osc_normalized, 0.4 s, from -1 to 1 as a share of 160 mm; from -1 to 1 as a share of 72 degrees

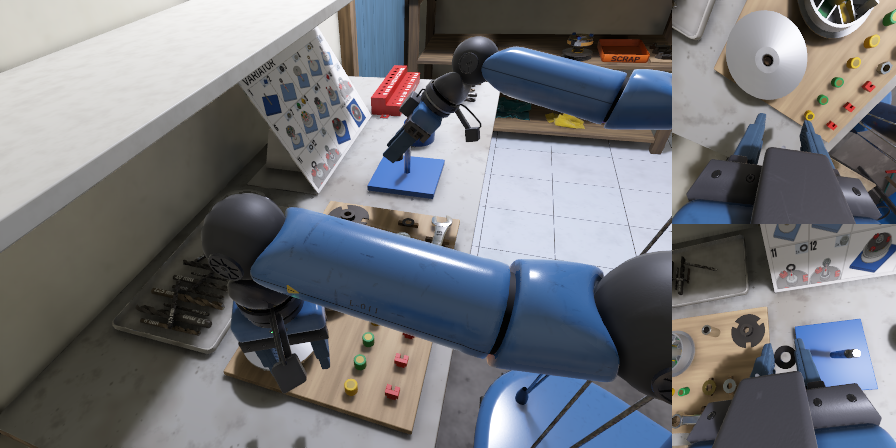R 492 -283 126, 62 3 -79, 5 -100 0, 30. L 492 195 94, -2 -12 -99, -90 -42 7, 50. Base. Camera 308 447 544, 32 -71 -62, -93 -34 -9

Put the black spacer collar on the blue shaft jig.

[-0.032, -0.484, 0.174, 0.000, 0.000, 0.000, 0.48, 0.387, 0.092, -0.105, -0.047, -0.046, -0.366, -0.07, 0.000, 0.000, 0.000]
